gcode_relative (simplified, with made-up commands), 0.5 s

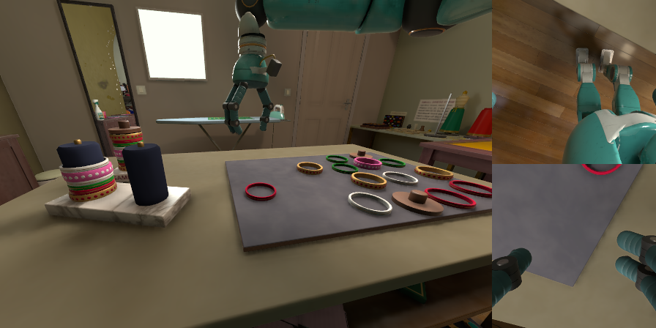R 516 -292 141, 1 2 -100, -7 100 2, 70, tips 0 -44 146, 12 43 147, -12 43 147. L 328 179 304, 0 0 -100, 0 -100 0, 126, tips 0 75 145, 12 -74 147, -12 -74 147. Base. Head -34 20. Camera 180 -52 192, 78 -53 -34, -56 -83 0

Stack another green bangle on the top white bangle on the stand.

T1 G91 G1 X-23.7 Y-110.0 Z-29.0 A-0.1 B0.1 C-3.7 S70.2
